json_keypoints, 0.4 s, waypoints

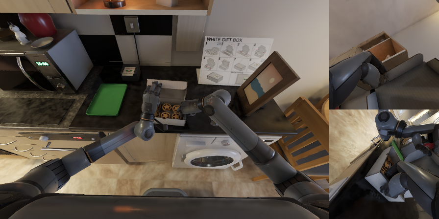R 511 -106 43, 32 1 -95, 10 99 4, 6, tips 15 38 123, 25 60 124, 6 60 124, -14 43 56. L 560 35 203, 97 -23 5, 5 -1 -100, 0, tips 17 -40 122, 24 -53 125, 6 -53 124, -14 -43 56. Base. Head 1 52. Camera 122 2 589, 61 1 -79, 1 -100 0
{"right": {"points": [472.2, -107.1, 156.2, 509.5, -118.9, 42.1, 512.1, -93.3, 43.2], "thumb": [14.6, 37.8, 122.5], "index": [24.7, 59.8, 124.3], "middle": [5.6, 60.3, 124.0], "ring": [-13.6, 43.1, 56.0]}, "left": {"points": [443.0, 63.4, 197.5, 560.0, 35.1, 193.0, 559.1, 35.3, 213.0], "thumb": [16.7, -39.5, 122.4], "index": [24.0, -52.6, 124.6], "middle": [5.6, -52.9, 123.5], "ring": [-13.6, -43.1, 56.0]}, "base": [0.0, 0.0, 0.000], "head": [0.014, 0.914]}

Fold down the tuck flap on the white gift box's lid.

{"right": {"points": [470.5, -108.0, 170.0, 506.0, -125.2, 55.2, 509.7, -90.0, 56.6], "thumb": [15.7, 30.3, 122.9], "index": [25.3, 66.6, 124.2], "middle": [5.6, 67.1, 123.9], "ring": [-13.5, 42.1, 58.0]}, "left": {"points": [446.2, 62.5, 194.3, 563.2, 34.5, 188.2, 562.5, 34.7, 208.2], "thumb": [21.1, -66.5, 109.2], "index": [22.5, -34.1, 115.9], "middle": [5.6, -40.6, 116.5], "ring": [-13.4, -42.6, 56.4]}, "base": [0.0, 0.0, -0.001], "head": [0.020, 0.906]}
